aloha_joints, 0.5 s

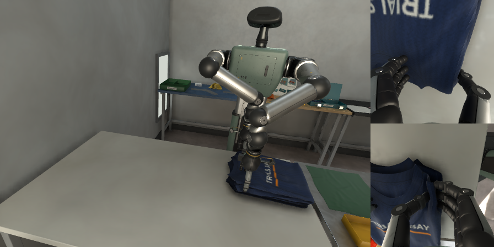R joints 91 -3 -119 111 -65 -16 14, 357 42 67, 13 1 -99, -98 -15 -13, 6, tips 0 -11 141, 23 12 145, 0 13 145, -23 11 145. L joints 87 10 -115 62 -70 17 -28, 573 86 67, -17 -3 -99, 98 14 -17, 100, tips 0 60 145, 23 -58 147, 0 -58 146, -23 -58 146. Torso joints 802. Base. Camera 1364 88 645, -85 -34 -41, -40 92 6
[1.513, 0.167, -1.999, 1.087, -1.222, 0.300, -0.484, 0.79, 0.000, 0.060, 0.145, 0.023, -0.058, 0.147, 0.000, -0.058, 0.146, -0.023, -0.058, 0.146, 1.595, -0.057, -2.075, 1.944, -1.126, -0.285, 0.243, 0.04, 0.000, -0.011, 0.141, 0.023, 0.012, 0.145, 0.000, 0.013, 0.145, -0.023, 0.011, 0.145, 0.802, 0.000, 0.000, 0.000]

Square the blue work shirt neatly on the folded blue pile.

[1.513, 0.173, -1.994, 1.101, -1.223, 0.293, -0.477, 0.79, 0.000, 0.060, 0.145, 0.023, -0.058, 0.147, 0.000, -0.058, 0.147, -0.023, -0.058, 0.147, 1.597, -0.058, -2.076, 1.940, -1.126, -0.289, 0.242, 0.08, 0.000, -0.015, 0.144, 0.023, 0.013, 0.145, 0.000, 0.012, 0.146, -0.023, 0.012, 0.146, 0.802, 0.000, 0.000, 0.000]
